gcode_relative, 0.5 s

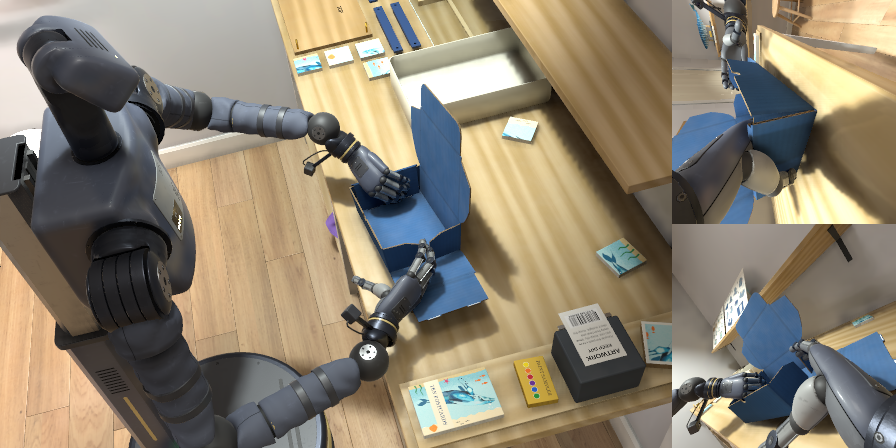R 482 -33 880, -3 99 -16, 95 8 29, 96, tips 15 -29 113, 21 122 114, 4 122 115, -12 123 111, -28 118 92. L 557 212 804, 72 1 -69, -3 100 -1, 14, tips 15 -30 124, 21 -62 125, 4 -57 125, -13 -55 121, -27 -56 109. Base. Camera 350 -924 2030, 3 66 -75, 97 -19 -13

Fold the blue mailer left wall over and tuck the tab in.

T2 G91 G1 X-0.1 Y0.2 Z3.7 A0.0 B0.0 C0.0 S12.3
T2 M100 (thumb) -0.1 1.0 -0.3
T2 M100 (middle) 0.3 -1.4 0.6
